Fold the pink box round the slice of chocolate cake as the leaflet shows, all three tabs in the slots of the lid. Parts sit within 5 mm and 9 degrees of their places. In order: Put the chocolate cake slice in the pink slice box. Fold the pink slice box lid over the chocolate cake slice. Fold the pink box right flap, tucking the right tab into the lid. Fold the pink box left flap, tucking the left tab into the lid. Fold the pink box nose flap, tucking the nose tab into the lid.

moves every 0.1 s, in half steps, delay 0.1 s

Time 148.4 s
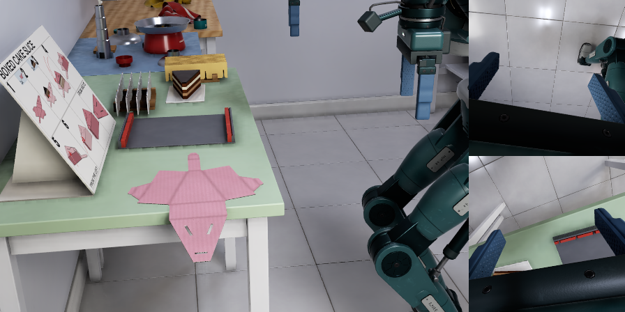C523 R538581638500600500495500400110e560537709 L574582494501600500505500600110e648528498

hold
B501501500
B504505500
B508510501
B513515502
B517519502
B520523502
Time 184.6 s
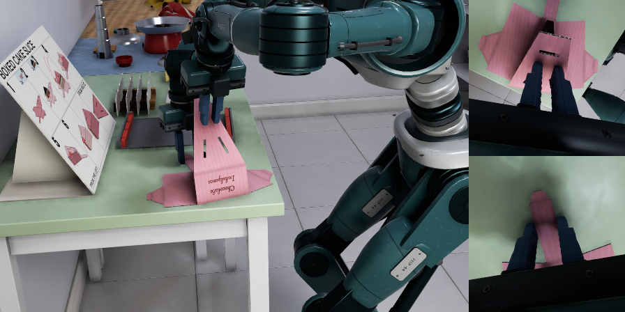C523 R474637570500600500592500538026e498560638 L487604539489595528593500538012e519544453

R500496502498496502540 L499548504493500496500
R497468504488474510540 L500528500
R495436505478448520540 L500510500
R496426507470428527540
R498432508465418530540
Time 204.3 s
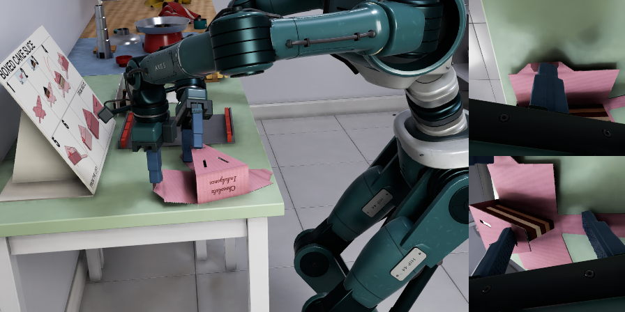C523 R477628558503575434469564571082e509573660 L461628529500600500522500597000e504550473

L500476500498594498500
L498484500500594498500
L500492500500594500500e500494500
L500496500500594500500
L500496502498588500500
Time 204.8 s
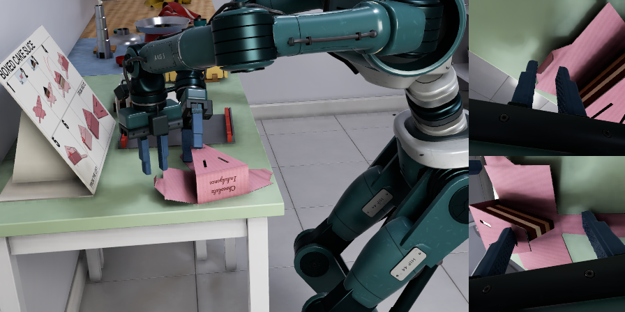C523 R477628558503575434469564571082e509573660 L461623529500600500589500545024e505549472

L498498500498556500500
L498500500500520500500
hold
hold
L499526496501498494497
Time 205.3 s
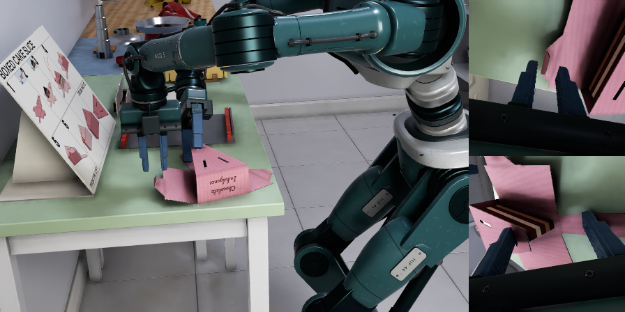C523 R477628558503575434469564571082e509573660 L461622529500600500599500513024e505549472

L499550494501498486497
L505546495502498482500
L512524500502500480500
L522496502503500476500e496500509
L528474504503500476500
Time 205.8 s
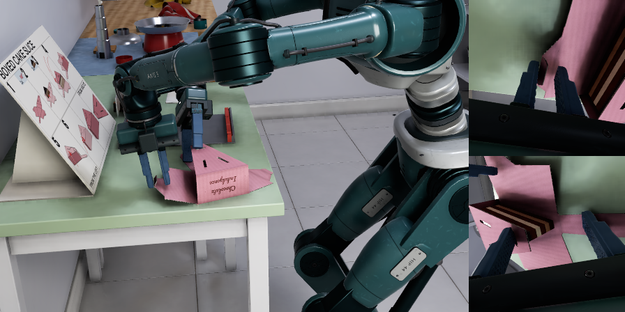C523 R477628558503575434469564571082e509573660 L463630528515599502598485513021e503554475

L532464504502500482500
L534466505502500490500
L538470506
L540474504
L542480506499500504500
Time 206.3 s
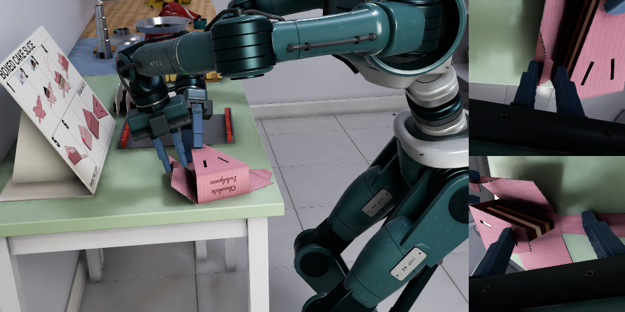C523 R477628558503575434469564571082e509573660 L473621530525597504596475513021e505551472

L542486506498500510500
L538494506500500510500e515484477
L532500504500500508497e511486484
L518502502
L506506501500500500497
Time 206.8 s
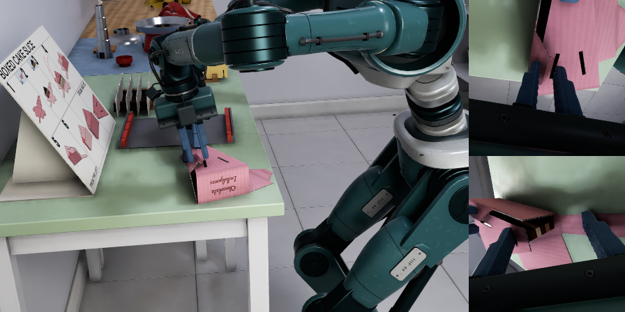C523 R477628558503575434469564571082e509573660 L483619531517598503598483513018e508547467

hold
L498504500500500498496
L498502500
hold
hold
L502502500
